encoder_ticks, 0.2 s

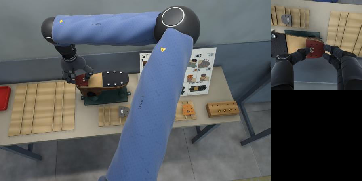R joints 109 29 -116 105 -70 11 75, 750 -115 1011, 1 0 -100, 0 100 0, 42, tips 0 -33 176, 15 31 178, -15 31 178. Torso joints 756. Base. Camera 197 -319 1898, 45 -7 -89, -12 -99 2
3283,2376,731,3248,1254,2170,2903,42,0,-33,176,15,31,178,-15,31,178,756,0,0,2048

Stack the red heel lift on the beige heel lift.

3283,2376,731,3248,1254,2169,2903,27,0,-27,175,15,27,177,-15,26,177,756,0,0,2048
